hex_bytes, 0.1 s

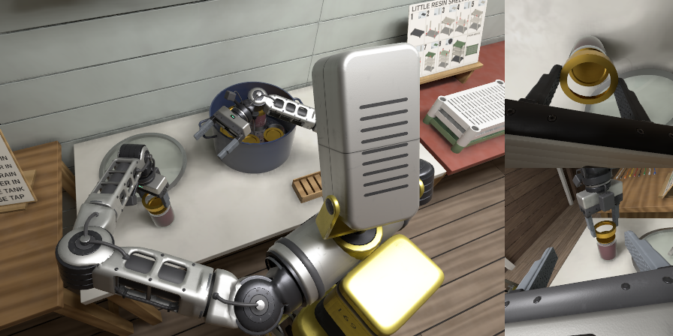R -116 680 572, -67 24 -70, -72 0 69, 96. L -285 793 453, -1 100 0, -93 0 37, 73. Base. Camera 931, 1 81 58, 100 -2 0

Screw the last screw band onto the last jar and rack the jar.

8008008008008008001FE8007FF82D80080080069C800800800
